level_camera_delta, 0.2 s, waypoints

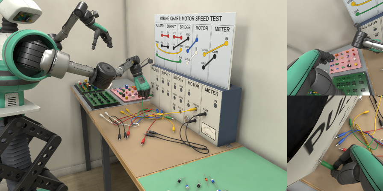R 8 451 1368, 5 91 41, 46 34 -82, 0, tips 13 44 123, 17 52 126, 7 44 65, -10 40 58, -21 40 53. L -230 156 1366, 0 100 0, -70 0 -71, 96, tips 15 12 123, 21 -106 124, 4 -106 125, -13 -107 122, -28 -104 102. Base. Camera 510, 0 31 95, 100 1 0

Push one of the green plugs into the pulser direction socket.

R505497504501501500501t504524488i505472485m500501498r500500499l500501499 L501501500500500501500 B500500500
